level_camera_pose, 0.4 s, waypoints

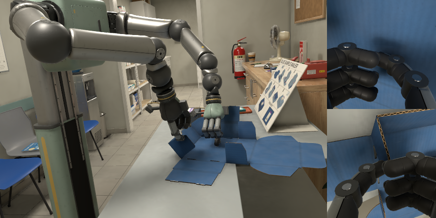R 29 304 894, 23 95 21, 38 -28 88, 0, tips 0 0 145, 23 11 108, 0 11 108, -23 11 108. L 163 376 995, -5 93 -36, 44 34 83, 0, tips 0 0 144, 23 -12 108, 0 -11 108, -23 -11 108. Base. Camera 393, -2 22 97, 99 10 0
R507576474523595521538472588000t500500500i500500500m500500500r500500500 L541594499495593464544534583000t500500500i500500500m500500500r500500500 B500500500

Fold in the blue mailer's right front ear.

R502576490526593525535467588000i500500501m500501501r500499501 L541596500495594465543533584018t500524508r500500501
